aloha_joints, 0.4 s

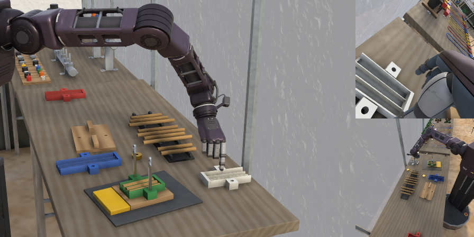R joints 5 100 -55 86 79 -70 146, 174 -620 65, 0 0 -100, -83 -56 0, 51, tips 13 -4 104, 13 83 105, 6 36 62, -8 34 56, -18 33 49. Torso joints 709. Base. Camera -1125 -852 676, 91 24 -35, 26 -97 2
[0.082, 1.747, -0.958, 1.503, 1.382, -1.222, 2.542, 0.63, 0.013, -0.004, 0.104, 0.013, 0.083, 0.105, 0.006, 0.036, 0.062, -0.008, 0.034, 0.056, -0.018, 0.033, 0.049, 0.709, 0.000, 0.000, 0.000]

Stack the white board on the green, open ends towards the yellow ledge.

[0.077, 1.703, -0.956, 1.473, 1.355, -1.218, 2.550, 0.63, 0.013, -0.004, 0.104, 0.013, 0.083, 0.106, 0.006, 0.037, 0.062, -0.009, 0.034, 0.055, -0.018, 0.033, 0.049, 0.709, 0.000, 0.000, 0.000]
